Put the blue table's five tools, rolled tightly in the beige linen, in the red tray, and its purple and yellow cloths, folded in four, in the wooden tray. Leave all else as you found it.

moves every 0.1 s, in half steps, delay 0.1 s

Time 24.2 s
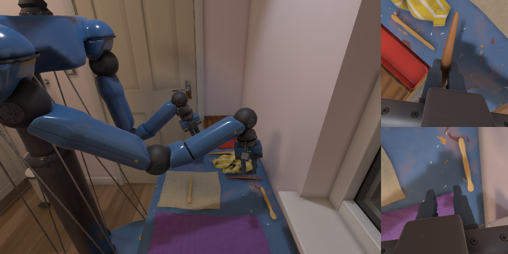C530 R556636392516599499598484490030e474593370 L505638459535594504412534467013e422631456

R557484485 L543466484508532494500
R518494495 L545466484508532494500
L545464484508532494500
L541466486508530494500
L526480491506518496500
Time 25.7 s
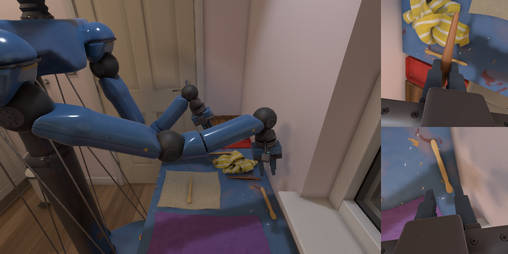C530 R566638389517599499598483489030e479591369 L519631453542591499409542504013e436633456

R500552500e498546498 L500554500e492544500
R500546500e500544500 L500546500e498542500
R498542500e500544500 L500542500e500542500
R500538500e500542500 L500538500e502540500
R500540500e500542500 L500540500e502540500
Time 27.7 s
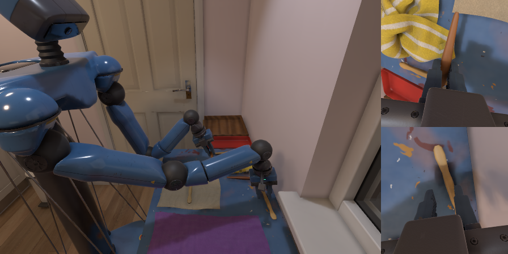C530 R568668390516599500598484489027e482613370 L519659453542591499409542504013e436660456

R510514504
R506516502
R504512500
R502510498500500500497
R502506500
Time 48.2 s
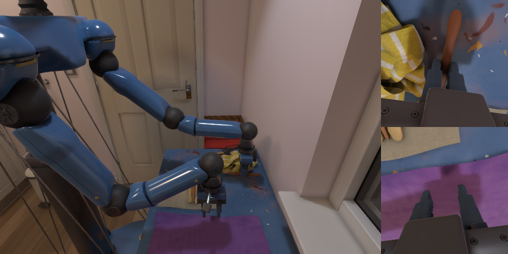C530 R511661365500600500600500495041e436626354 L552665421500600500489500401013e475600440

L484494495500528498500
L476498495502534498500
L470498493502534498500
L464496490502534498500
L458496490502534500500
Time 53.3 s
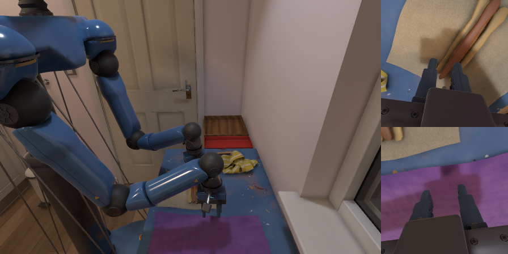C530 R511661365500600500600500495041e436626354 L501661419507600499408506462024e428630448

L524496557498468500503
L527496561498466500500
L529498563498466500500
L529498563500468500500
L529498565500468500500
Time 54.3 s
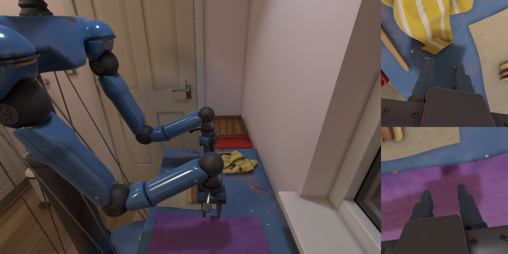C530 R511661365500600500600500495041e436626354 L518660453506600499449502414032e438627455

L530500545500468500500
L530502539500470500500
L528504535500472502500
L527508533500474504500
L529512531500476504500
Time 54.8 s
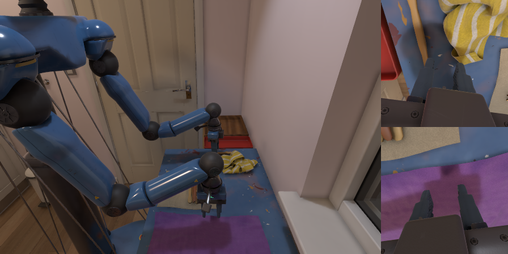C530 R511661365500600500600500495041e436626354 L526661463504600500475501403032e446623459

L531516529500476504500
L531518529500474504500
L533518527498474504500
L531518523498476504500
L519510513500486502500
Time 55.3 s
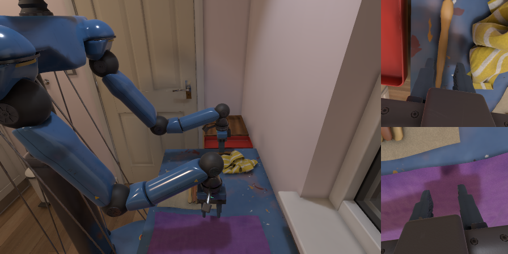C530 R511661365500600500600500495041e436626354 L536666471499600499501499400032e456618462

hold
hold
hold
hold
hold
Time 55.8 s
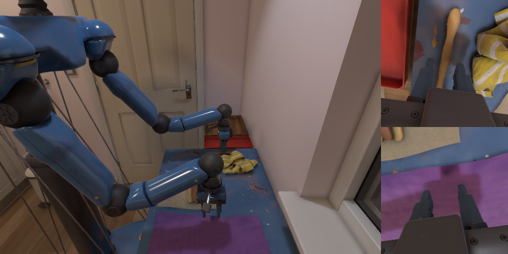C530 R511661365500600500600500495041e436626354 L536666471500600500501500400032e457617462

L500514500
L500526498
L500526498
L500520500
L500514500
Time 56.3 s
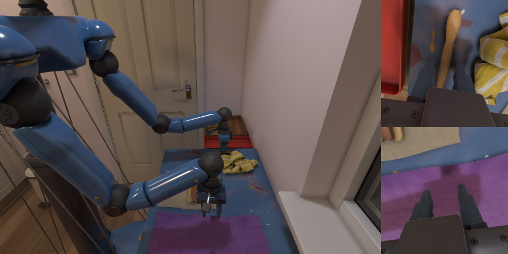C530 R511661365500600500600500495041e436626354 L536672471500600500501500400032e457618462

L500510500
hold
hold
L498498500500500500496
hold
L500500500500500500496
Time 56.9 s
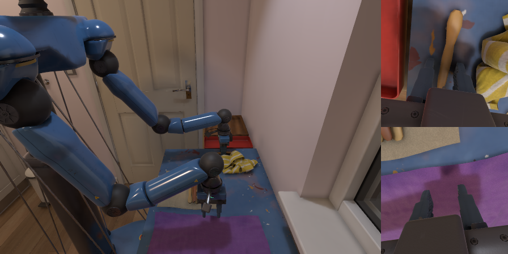C530 R511661365500600500600500495041e436626354 L536673471500600500501500400030e456618462

L500500500500500500496
L500498500500500500496
hold
L500500500500500500496
hold
L500500500500500500496
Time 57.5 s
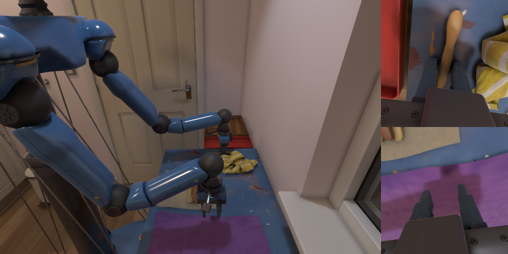C530 R511661365500600500600500495041e436626354 L536673471500600500501500400024e457618462

hold
L500498500500500500496
L500498500500500500496
hold
L498500500500500500496
hold
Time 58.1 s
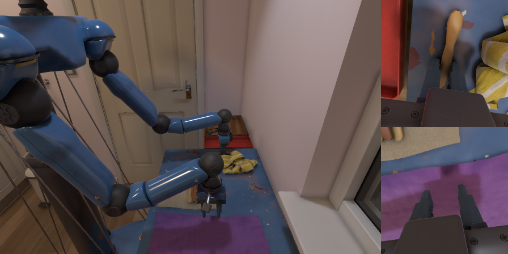C530 R511661365500600500600500495041e436626354 L536673471500600500501500400014e457618462

L500500500500500500496
hold
L500500498500500500496
hold
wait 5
L498484500500502498500
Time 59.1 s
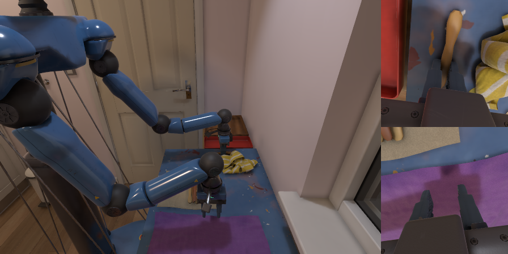C530 R511661365500600500600500495041e436626354 L536673471500600500501500400013e457618462

L498468500500504496500
L498464500500504496500
L496466500500504496500
L494472500500504494500
L494480498500506494500
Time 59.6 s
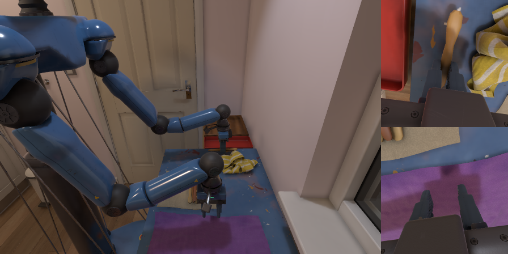C530 R511661365500600500600500495041e436626354 L535665471504600500497500400013e454619462

L492490494504518496500
L490496490508528494500
L485496483508532492500
L479498473508534492500
L472498465510534492500
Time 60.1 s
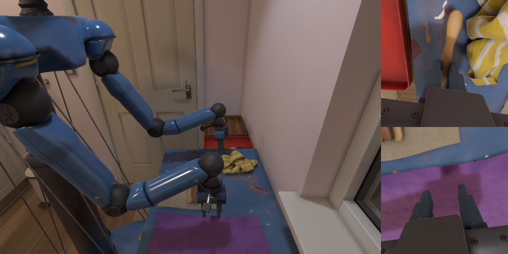C530 R511661365500600500600500495041e436626354 L532663468510599503475505403013e447623459

L470498457510534492500
L468496451508534494500
L464496446508534494500
L461498442508534492500
L461498438508534492500
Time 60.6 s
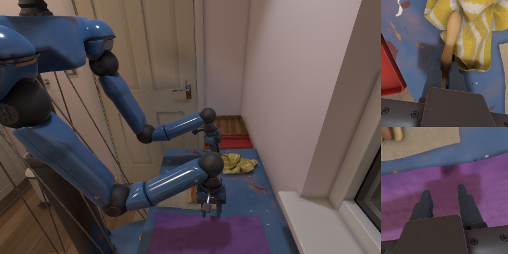C530 R511661365500600500600500495041e436626354 L523662455520598506446516418013e433629455

L459498436508534492500
L457498434508534492500
L457498434508534494500
L459498434508534494500
L461500436508534492500
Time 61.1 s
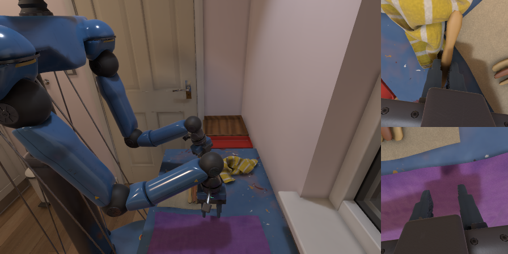C530 R511661365500600500600500495041e436626354 L511662436529595506424527441013e420631453

L461500438508534492500
L463498440508534494500
L466498443508534494500
L470498449508534492500
L472500457508532492500
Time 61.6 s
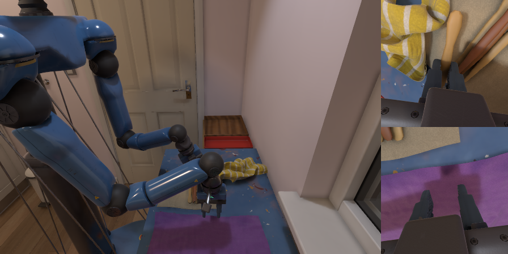C530 R511661365500600500600500495041e436626354 L501661419538592503412537472013e411632454

L478498463508532492500
L481500469508532494500
L485502477504522496500
L487506483502510496500
L489510484502504496500
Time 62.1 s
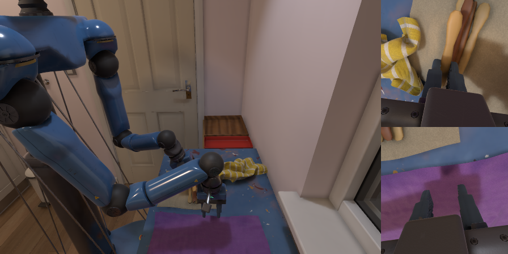C530 R511661365500600500600500495041e436626354 L495662411544590498410544498013e407632457

L491514486502502498500
L494516490500504498500
L494516492500504496500
L494510494
hold
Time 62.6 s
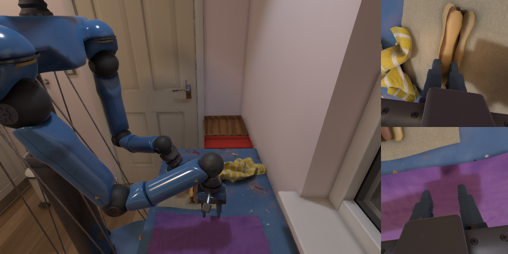C530 R511661365500600500600500495041e436626354 L493666408547588498412547501013e405632458

hold
hold
L502504502
L502510502
L502510500
L500506500502500500510
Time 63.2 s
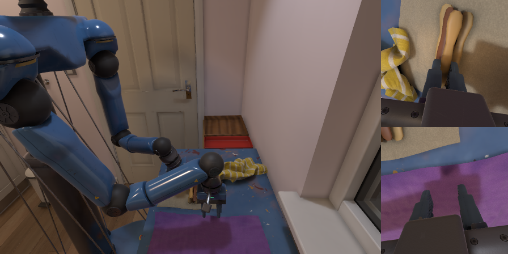C530 R511661365500600500600500495041e436626354 L493667408547588497412547501013e405632458

L500502500502500500507
hold
hold
hold
hold
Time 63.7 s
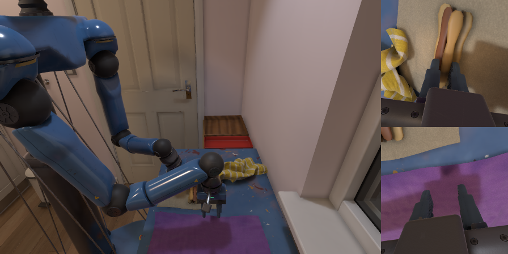C530 R511661365500600500600500495041e436626354 L493668408547588498412547501021e405632458

hold
hold
hold
hold
L496494500500500502500
L492488500
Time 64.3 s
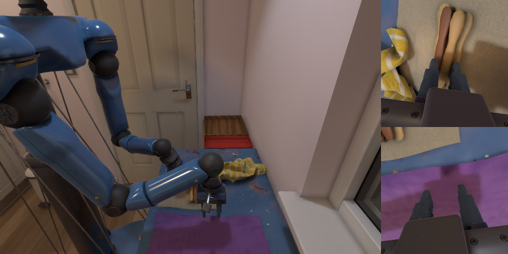C530 R511661365500600500600500495041e436626354 L493668408547588498412547501020e405632458

L492484500500500502500
L494482502500500504500
L498478502498500504500
L498478502498498504507
L502478508496492504500
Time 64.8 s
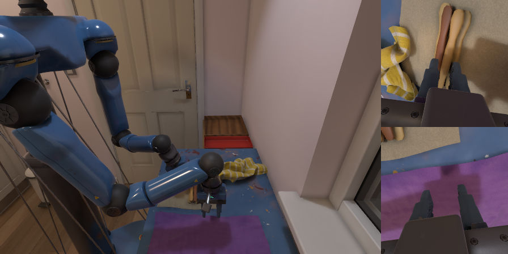C530 R511661365500600500600500495041e436626354 L492663408544590498410544501020e406632457

L505476516494484504515
L509472530492482504500
L514470541492482504507
L520468553492480504500
L523466561492480504508
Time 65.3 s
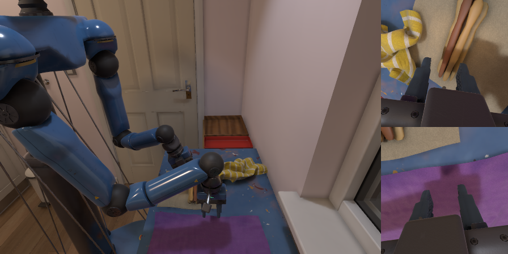C530 R511661365500600500600500495041e436626354 L494655416540591498410540485042e408632456

L527464567492480506500
L527466567494482504500
L516480543496490502500
L505494514
hold
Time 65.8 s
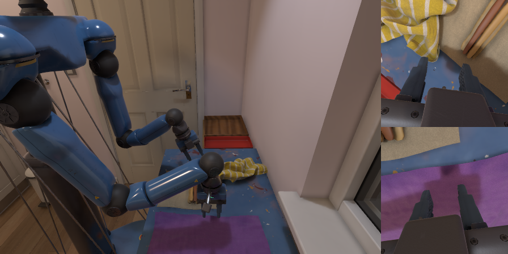C530 R511661365500600500600500495041e436626354 L500648431537593498411535470050e412632455

hold
hold
hold
L512502489496484504503
L523506477492470506505
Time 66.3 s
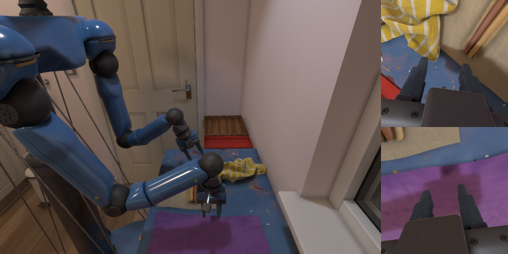C530 R511661365500600500600500495041e436626354 L501648430536593499413533465050e414632454

L525508473492468506500
L525508473492468508507
L525506475492468508500
L525506475492468506503
L525506475490468506500
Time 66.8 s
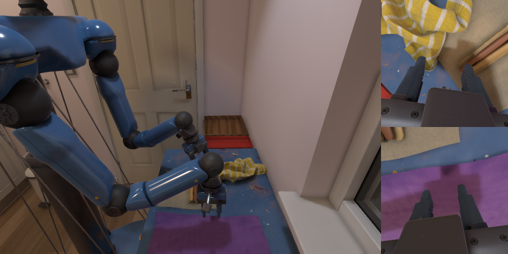C530 R511661365500600500600500495041e436626354 L508650423530595502424525439060e425630449

L525506475490468508500
L525506475492468508500
L525506473492468506505
L523506473490468506500
L523506473490468506500
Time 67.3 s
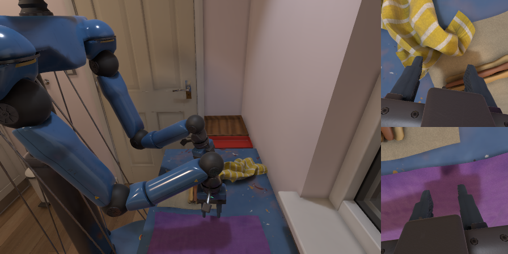C530 R511661365500600500600500495041e436626354 L516652415522598502449513415065e436627444

L525506473492468506500
L525506475492468508505
L525506475490468508500
L523506475490470506500
L513504485496482502500
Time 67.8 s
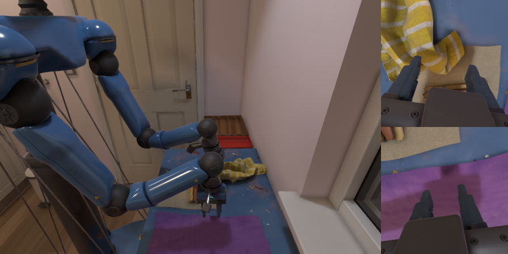C530 R511661365500600500600500495041e436626354 L522654408514599500474504403070e445622439

L504500496498496500500
hold
hold
L510520494500494506496
L519540485500486510500
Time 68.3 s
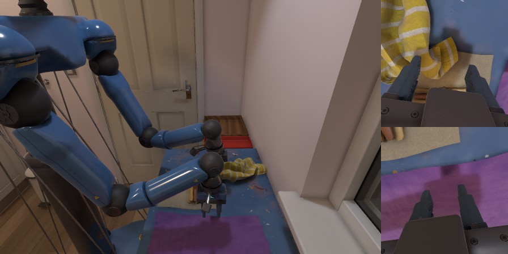C530 R511661365500600500600500495041e436626354 L523655407513599499479502402070e447621438

L523542483501484512496
L519538485499486512496
L512532491498486510496
L506526496498486510500
L504522496500492506496
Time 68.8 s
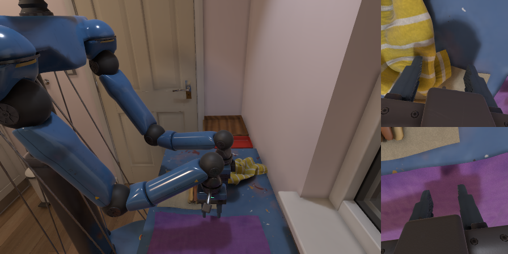C530 R511661365500600500600500495041e436626354 L528666403501600500495500400066e455616435

L500522498500498502500
L500520500
L500516500
L500514500500500500496
L500512500500500500496
